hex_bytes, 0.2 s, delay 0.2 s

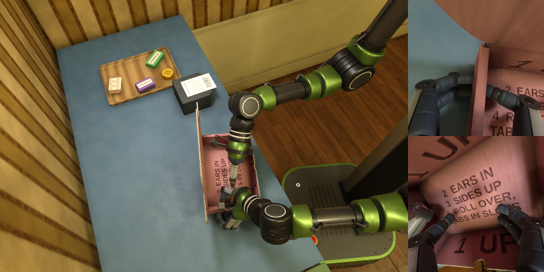R 75 877 400, 0 99 -15, 24 15 96, 77, tips 0 -48 146, 12 46 146, -12 47 147. L 19 905 277, -55 83 7, -11 -15 98, 4, tips 0 10 125, 12 -11 129, -12 -12 130. Base. Camera 921, -3 86 52, 100 3 0

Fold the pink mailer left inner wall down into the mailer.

7AD7877FA8CB7C56D764E800800800800800800800800800800800800800800800FFF800800800800800800800800800800800800
